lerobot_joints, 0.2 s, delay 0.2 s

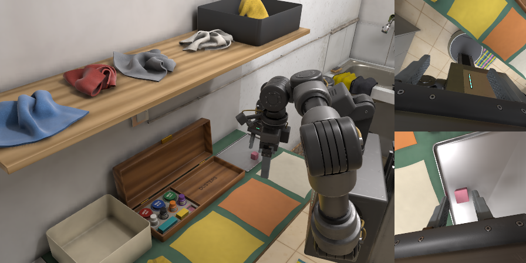R joints 115 81 -116 112 -75 12 54, 407 -486 66, 10 24 -97, 93 -37 0, 43. L joints 169 25 -105 117 -70 73 -173, 274 156 455, 0 0 -100, 1 -100 0, 110. Torso joints 665. Base. Camera 188 1019 1060, 28 -81 -52, -94 -33 0
{"right_j1.pos": 114.6, "right_j2.pos": 80.9, "right_j3.pos": -116.3, "right_j4.pos": 111.7, "right_j5.pos": -74.8, "right_j6.pos": 12.0, "right_j7.pos": 53.6, "right_grip.pos": 39, "left_j1.pos": 169.5, "left_j2.pos": 24.9, "left_j3.pos": -104.7, "left_j4.pos": 117.5, "left_j5.pos": -70.2, "left_j6.pos": 72.7, "left_j7.pos": -173.0, "left_grip.pos": 100, "t1.pos": 665.4, "forward.pos": 0.0, "left.pos": 0.0, "turn_left.pos": 0.0}

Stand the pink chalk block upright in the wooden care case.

{"right_j1.pos": 113.7, "right_j2.pos": 80.8, "right_j3.pos": -116.6, "right_j4.pos": 111.6, "right_j5.pos": -73.8, "right_j6.pos": 11.4, "right_j7.pos": 53.5, "right_grip.pos": 39, "left_j1.pos": 169.5, "left_j2.pos": 24.9, "left_j3.pos": -104.7, "left_j4.pos": 117.5, "left_j5.pos": -70.2, "left_j6.pos": 72.7, "left_j7.pos": -173.0, "left_grip.pos": 100, "t1.pos": 665.4, "forward.pos": 0.0, "left.pos": 0.0, "turn_left.pos": 0.0}
